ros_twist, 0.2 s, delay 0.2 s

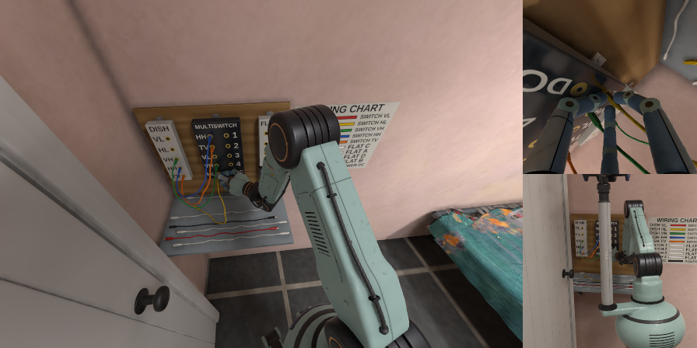R 614 105 1015, 87 47 -13, -49 85 -18, 12, tips 0 -13 147, 13 7 147, -13 7 147. Base. Head -25 43. Camera 46 175 1544, 66 -31 -69, -42 -91 0

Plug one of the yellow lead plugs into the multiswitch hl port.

twist: {linear: {x: -0.031, y: -0.010, z: 0.005}, angular: {x: 0.00, y: 0.00, z: 0.00}}
gripper: {position: 0.019}
thumb: {thumb_x: 0.000, thumb_y: -0.005, thumb_z: 0.001}
index: {index_x: 0.010, index_y: 0.007, index_z: 0.000}
middle: {middle_x: -0.009, middle_y: 0.007, middle_z: 0.001}
cmd_vel: {linear: {x: 0.000, y: 0.000}, angular: {z: 0.00}}
head: {pan: 0.00, tilt: 0.00}
